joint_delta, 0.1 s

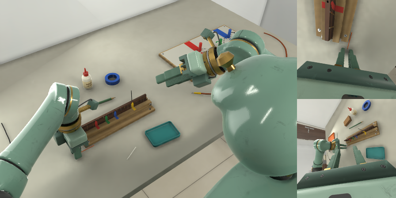R joints 82 37 -41 131 -145 95 54, 541 -62 976, 54 63 -56, 14 -73 -67, 40. L joints 98 36 -80 89 -138 116 -72, 602 197 773, 0 2 -100, -100 -7 0, 13. Torso joints 141. Camera 61 287 1491, 61 -37 -70, -52 -85 1

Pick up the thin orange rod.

L501498500499500501501500
